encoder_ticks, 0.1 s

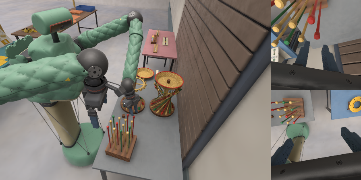R joints 19 117 3 117 123 -97 25, 496 -551 1446, 0 0 -100, 0 -100 0, 110. L joints 119 0 -118 108 -88 47 66, 617 -271 1124, 25 -22 -94, 66 75 0, 29. Torso joints 783. Base. Camera 631 -890 1868, -2 75 -66, 100 7 5
2260,3380,2079,3379,3449,944,2335,110,3406,2051,707,3281,1048,2585,2798,29,783,0,0,2048

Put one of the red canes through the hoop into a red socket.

2261,3379,2078,3379,3449,944,2335,110,3401,2048,703,3280,1037,2580,2805,29,783,0,0,2048
